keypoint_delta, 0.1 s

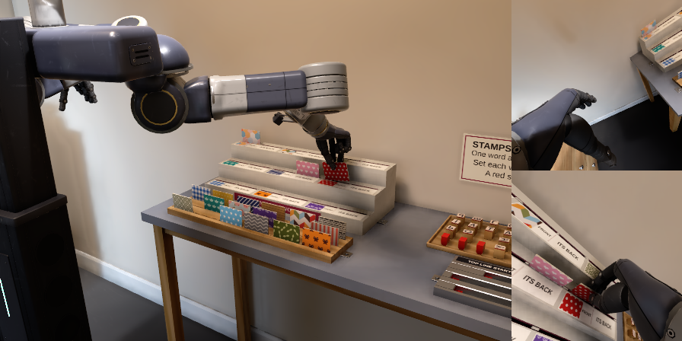R 198 449 1299, 20 98 3, 62 -15 77, 0, tips 15 40 124, 24 54 125, 6 55 125, -10 41 61, -21 40 56. L -536 269 1431, 0 100 0, -48 0 -88, 96, tips 15 12 123, 21 -106 124, 4 -106 125, -13 -107 122, -28 -104 102. Base. Camera 589, -2 33 94, 100 5 0

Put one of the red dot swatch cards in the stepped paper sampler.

R500504499496500506496500505t500504498i500497499m500498499r500500500l500500500 L500500500 B500500500
